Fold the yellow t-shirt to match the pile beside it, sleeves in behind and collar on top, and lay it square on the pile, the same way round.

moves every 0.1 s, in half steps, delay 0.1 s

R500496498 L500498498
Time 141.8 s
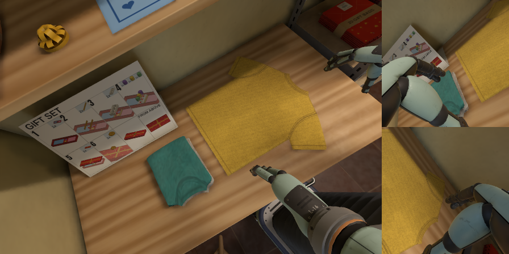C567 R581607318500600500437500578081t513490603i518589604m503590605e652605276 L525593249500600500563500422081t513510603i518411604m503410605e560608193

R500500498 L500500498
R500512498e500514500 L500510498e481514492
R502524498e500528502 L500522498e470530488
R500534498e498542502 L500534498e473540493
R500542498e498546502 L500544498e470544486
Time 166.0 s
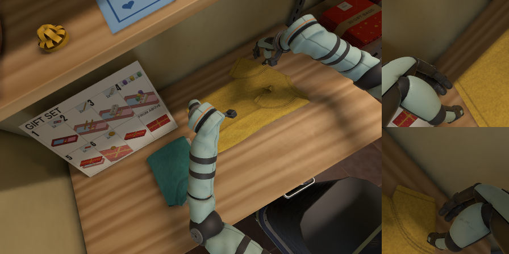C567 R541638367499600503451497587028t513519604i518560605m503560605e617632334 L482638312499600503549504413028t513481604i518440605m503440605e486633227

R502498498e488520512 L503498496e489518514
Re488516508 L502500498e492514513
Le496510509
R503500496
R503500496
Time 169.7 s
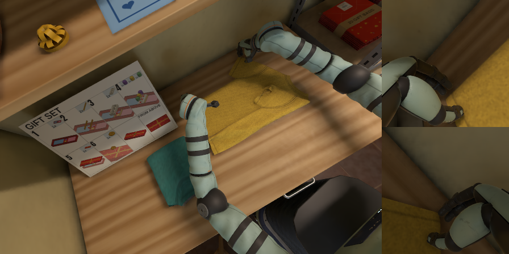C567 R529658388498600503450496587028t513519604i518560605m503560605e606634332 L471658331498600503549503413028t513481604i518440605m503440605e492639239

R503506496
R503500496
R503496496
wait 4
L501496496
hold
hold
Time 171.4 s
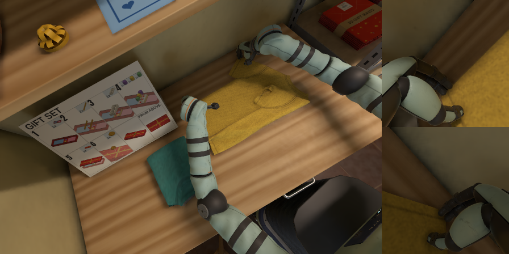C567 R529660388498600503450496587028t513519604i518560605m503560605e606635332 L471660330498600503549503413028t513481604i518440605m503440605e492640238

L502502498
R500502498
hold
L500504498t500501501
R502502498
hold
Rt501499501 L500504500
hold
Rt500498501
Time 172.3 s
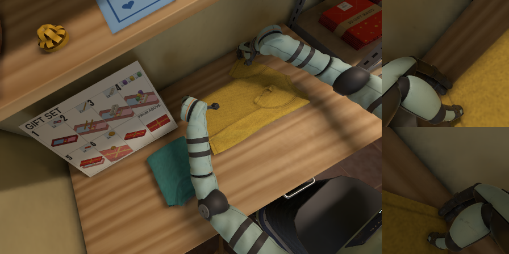C567 R530660388498600503450497587027t513520605i518560605m503560605e606635332 L471660330499600503549503413028t512481605i518440605m503440605e492640239

R502504498t500504500i500495500m500496500 L500504498t500495500i500505500m500505500
R503504496t500505500 L503504496
R503504494i500494500m500496500 L503502494t500495500i500505500m500505500
R503504494t500505500i500494500m500495500 L503502494t500495500i500505500m500505500
R505504495t500504500i500494500 L503504494t500495500i500505500m500505500
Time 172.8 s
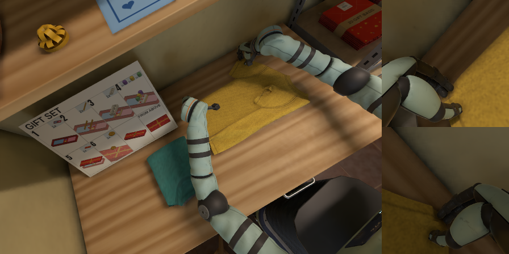C567 R530660387498600503450496587016t512525605i518553606m503555605e606636332 L471660329499600503549503413017t512476605i518446606m503447606e491640238

R505504495t501505500i500494500m500495500 L503504494t500495500i500505500m500505500
R505504495t500504500i500494500m500495500 L503504494t501495500i500506500m500506500
R503504494t500504500i500494500m500495500 L503502494t500495500i500506500m500506500
R503504494t500505500i500493499m500495500 L503504494t500494500i500506500m500506500
R505504495t500505500i500493499m500495500 L503504494t500494500i500506500m500506500
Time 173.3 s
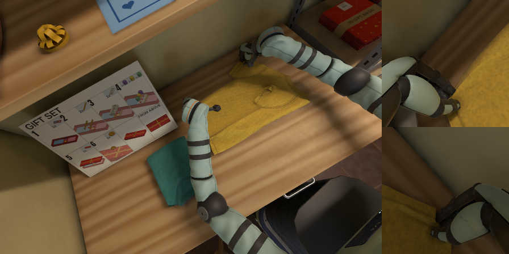C567 R531660386498600503450496587005t512530605i518546606m503548605e608637333 L472660328498600503549503413004t512470605i518453606m503454606e491641237

R503504494t500505500i500493498m500495500 L503502494t500494500i500506499m500506500
Rt500505500m500495500 Lt500493499i500507498m500506499
Rt500506500i500498500m500495500 L500504498t500493499i500507498m500506499
R502506498t500501500m500495500 Lt502481493i499514495m501508496
Rt500504499m500498500 Lt504466482i497524488m501513492
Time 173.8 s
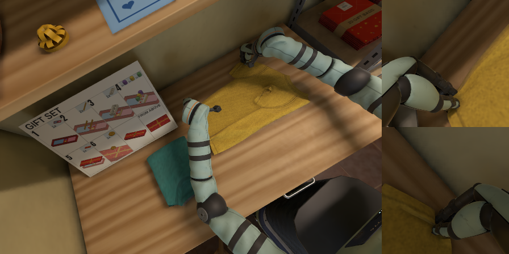C567 R531660385498600503450496587000t512533606i518545606m503542606e608638333 L472660328498600503549504413000t513469606i519456606m503457607e491641236

R502504500t502520492i498486494m501494496 Lt506455470i494531481m502518488
Rt504534482i497477488m501490493 Lt507455471i493528482m501518489
Rt507543472i496470482m501487491
Rt507541472 Li495529481
hold
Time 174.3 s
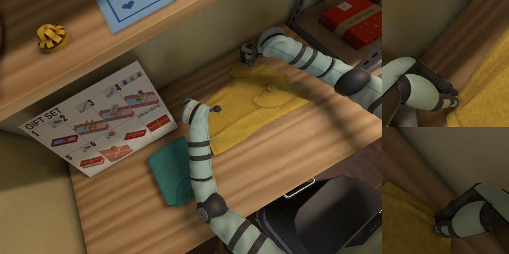C567 R531660386498600503450496587000t511538604i518541605m504538603e608638333 L472660328498600503550504413000t512466605i519457606m503458606e491642236

Rt508537474m501490494
Ri497480486
hold
Rt508536474
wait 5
R501484496 L502496498502502500500
R501466494502502502500 L502490498504502503500
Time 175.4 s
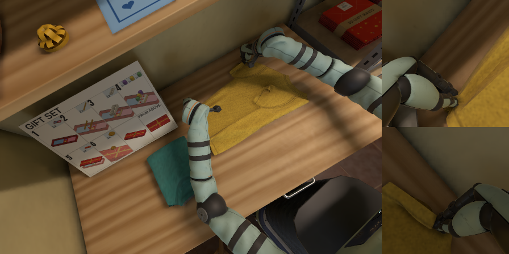C567 R531660385498600503450496587000t511539604i517535603m503539603e608637333 L472660328498600504549504413000t512466605i519457606m503458606e490642236

R502458488504502503500 L503484496
R507458485506500503500 L503478494504500503500
R511458484 L505478493506500503500
R514460480504500501500 L505480493
R512464478504500501500 L503482494504500501500
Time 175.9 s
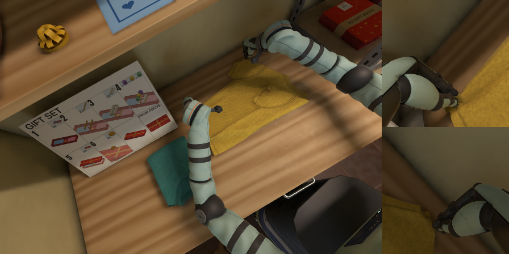C567 R533648382496600508451491587000t511539604i517535603m503539603e610636334 L473655327496600507549508413000t512466605i519457606m503458606e489641235

R513466476504500503500t505520490i499493496m501496498 L503484494506500503500
R515466472504500503500 L505484493
R518468469504500503500t504518492i499494497m500497499 L506484491504500503500
R520472467t503516492 L506484491
R521474465502500500500t502511494i501495498m500498499 L504486491504500501500
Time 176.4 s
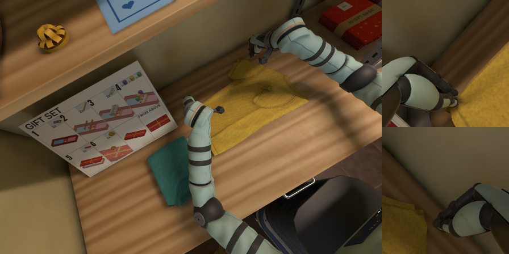C567 R537640375493599511451487586000t510541603i517538604m502540604e614637335 L473652326494599511549512413000t512466605i519457606m503458606e488642233

R521478463504500501500t501502498i502500500m500500501 L506488491506500503500
R519482463504500503500t500496501i502505502m500502502 L506490491
R512488478t499497501i500505502 L503492493502500500500
R505494493t499498500i500503501
Rt499498500
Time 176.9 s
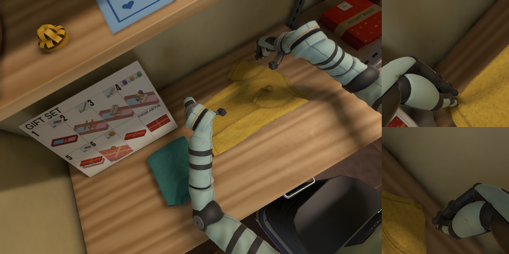C567 R540637369492599514451484586000t511540603i520540605m502541605e616639335 L474650324493599514548516414000t512466605i519457606m503458606e487642231

hold
Rt499499500
Rt499500499i501501500 L502496498
hold
Ri502501500m499501500
R495500503t499494501i501506502m499505501
R490504508498500498500t498482502i501517504m499515502
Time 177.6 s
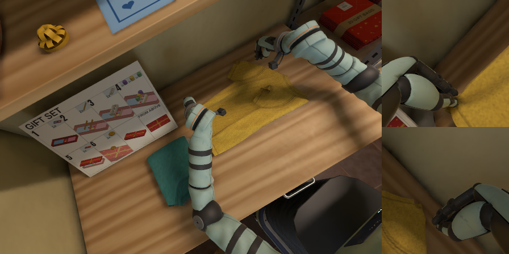C567 R539637369492599513451485586000t511538602i521543605m501544606e616639335 L474650324493599514548515414000t512466605i519457606m503458606e487642231

R486510512496500497500t498474502i501523503m499520502
R483512515496500497500t500477501i500520501m500516500
R483514517496500497500t501486500i500514499m501512499
R483516517496500499500t502494500i498506498
R485518516496502499500i497502498m502504499
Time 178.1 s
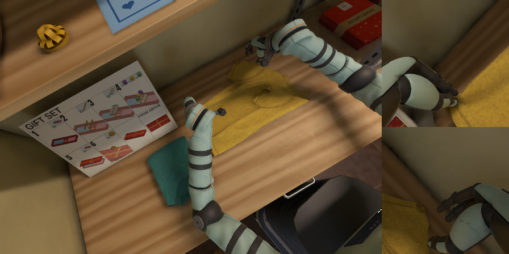C567 R535641374495599509451490587039t510513604i521566607m502564606e612637334 L474650325493599514548515414000t512466605i519457606m503458606e487642231

R485520516496500497500t501500500m501501499
R485522514496500497500
R486522512496500497500t501501501i499500500
R490522508494500497500
R493524507t502501501i499499500m501500500
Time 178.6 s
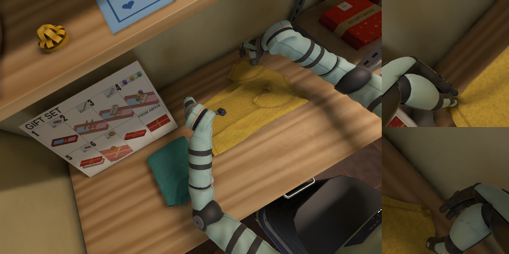C567 R531648378498600504451496587039t511513604i518566606m503565605e607636333 L474650324493599514548515414000t512466605i519457606m503458606e487642231

R493524505498500500500
R496524501
R500524502
R500524500
R500520498 Li495530481
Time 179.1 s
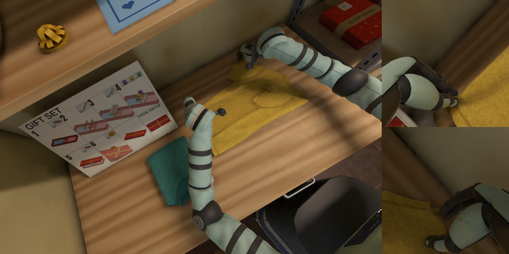C567 R529656379499600503451497587038t513514605i518565605m504565605e607638332 L474650324493599514548515414000t512466605i519457606m503458606e487642231

R500516498
R500508498
hold
R503498496
hold
hold
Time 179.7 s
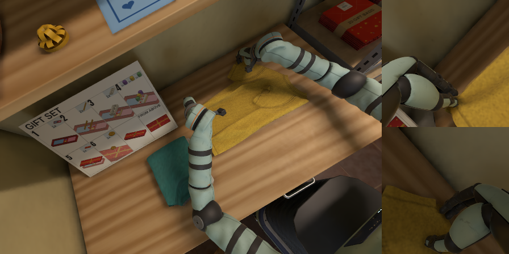C567 R529659379498600503451496587038t513514605i518565605m504565605e607640332 L474650324493599514548515414000t512466605i519457606m503458606e487642231

hold
R502498498
R502500498
R502502498
R500502498
R501502496
R503504496
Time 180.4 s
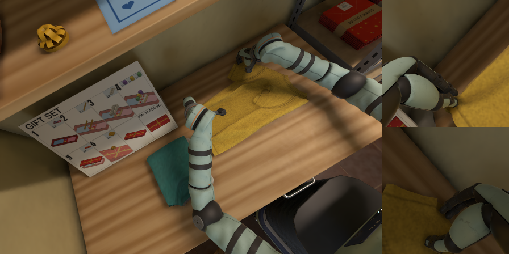C567 R529660380498600503451497587038t513514605i518565605m504565605e607640331 L474650324493599514548515414000t512466605i519457606m503458606e487642231

R502504498
Rt500499500
hold
hold
Rt500499500
hold
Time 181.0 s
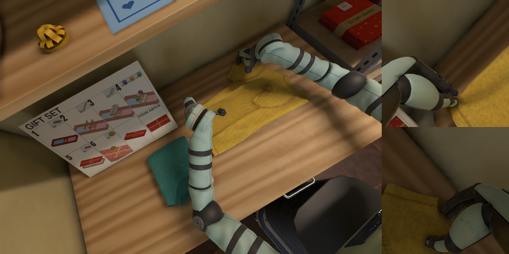C567 R529660379499600503451497587038t512514604i518565605m504565605e607640331 L474650324493599514548515414000t512466605i519457606m503458606e487642231

Rt500498500
hold
Rt500502500i500496500m500496500
R503502496t500504501i500495500m500495500
R505504493i500495500m500495500
R505504493t500504500i500494500m500495500
R505504495t500504500i500494500m500495500
R505504495t500504500i500494500m500495500
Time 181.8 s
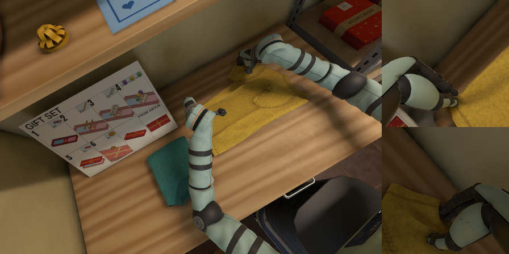C567 R529660378499600503451497587026t512519604i518557606m504558605e608641331 L474650324493599514548516414000t512466605i519457606m503458606e487642231

R505502495i500494500m500495500
R505504495t500504500i500494500m500495500
R505504493t500504500i500494500m500495500
R505504493t500504500i500494500m500495500
R505504495t500504501i500493500m500495500
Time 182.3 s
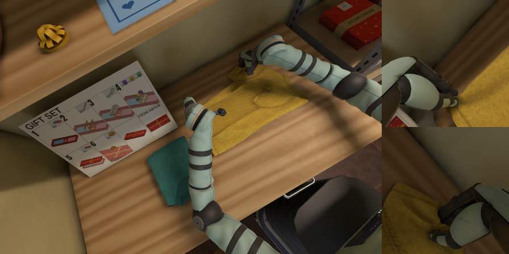C567 R530660377498600503451496587013t512525604i518549606m504551605e609642331 L474650324493599514548516414000t512466605i519457606m503458606e487642231

R505504495i500493500m500495500
R505504493t500504500i500492499m500495500
Rt500506500i500492498m500495500
R505504495t500505500m500494500
Rt501505500m500495500
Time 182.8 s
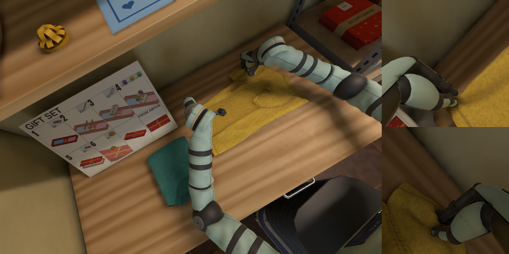C567 R531660376498600503451496587000t512531605i518543606m504544606e610643331 L474650324493599514548515414000t512466605i519457606m503458606e487642231

Rt500501499i500497499m500494499
Rt501511497i499491497m500496498
Rt503527488i497481491m500491495
Rt506539477i495473484m501487491
Rt507542473i495471481m502486490
Rm502486491
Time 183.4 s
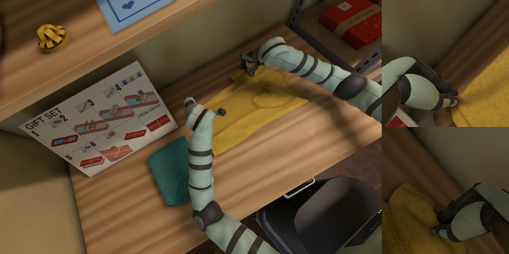C567 R531660376498600503451496587000t512532605i518542605m503541605e610643331 L474650324493599514548516414000t512466605i519457606m503458606e487642231

hold
hold
hold
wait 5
R504486499502500500500
R505474497504500501500
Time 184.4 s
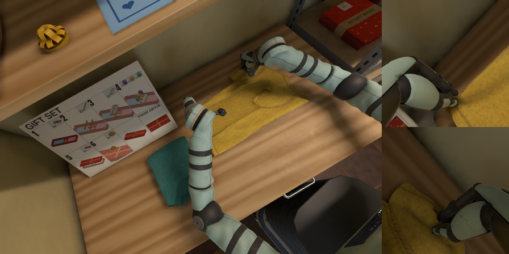C567 R531660376498600504451496587000t512532605i518542606m504542605e610643332 L474650324493599514548515414000t512466605i519457606m503458606e487642231

R505468493504500503500 L502496498
R508464489504500503500
R508464487504500503500
R508468487504500503500
R511470486504500503500
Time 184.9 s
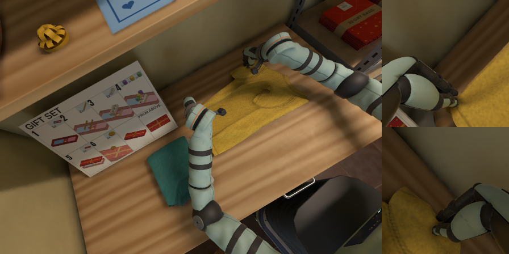C567 R532651374496600507451492587000t512532605i518542606m504542605e611641332 L474650324493599514548516414000t512466605i519457606m503458606e487642231

R512470482504500503500
R512472478504500501500
R514474478504500501500
R515476476504500503500
R515478474504500503500
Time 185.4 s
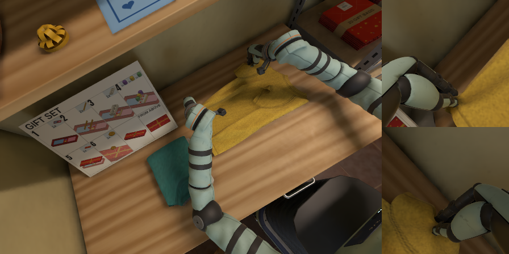C567 R535645369494599511451487586000t512532605i518542606m504542605e613642333 L474650324493599514548515414000t512466605i519457606m503458606e487642231

R517480475504500501500
R517482475504500501500
R511488484
hold
hold
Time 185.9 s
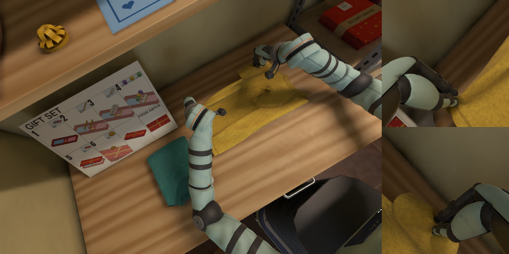C567 R538641364492599514452484586000t512532605i518542605m504542605e614643333 L474650324493599514548515414000t512466605i519457606m503458606e487642231

hold
hold
hold
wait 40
R501498496 L502498498
R500500498e505490497 L502500498e506494499
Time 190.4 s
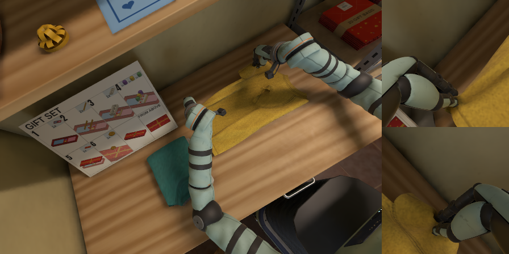C567 R538641364493599514452484586000t512532605i518542605m504542605e614643333 L474650325493599514548515414000t512466605i519457606m503458606e487642231

Re511482494 L500500498e511486496
Re512478488 Le515480495
R503500494e513478486 Le518478493
Re513472482 L502500498e520472491
Re514468480 Le522468492
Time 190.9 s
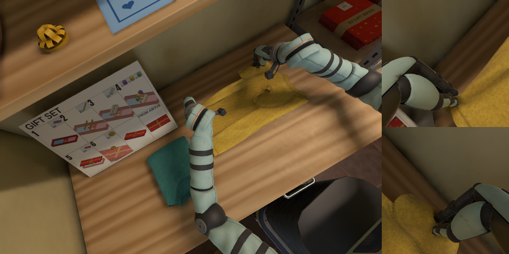C567 R538642364493599514452484586000t512532605i518542605m504542605e618637330 L474650325493599514548515414000t512466605i519457606m503458606e491637229

Re514464480 Le522462492
R502500498e514462480 Le524462492
R502498498e512460480 Le525462495
Re510462479 Le525460497
Re508462479 L501498496e525460498
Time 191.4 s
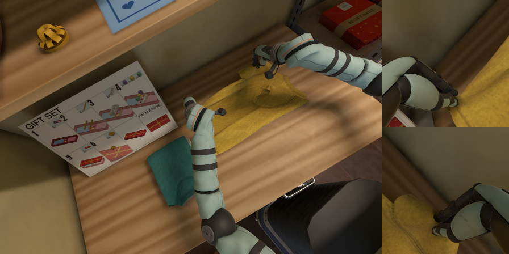C567 R538642364493599514452485586000t512532605i518542605m504542605e622627325 L474651325493599513548515414000t512466605i519457606m503459606e497626226

R502496498e506462481 Le524462500
R502496498e503466484 Le522464502
R500496498e501472486 L502496498e518468503
R500496498e500478490 L500494498e515474505
Re499482492 L502494498e511480504
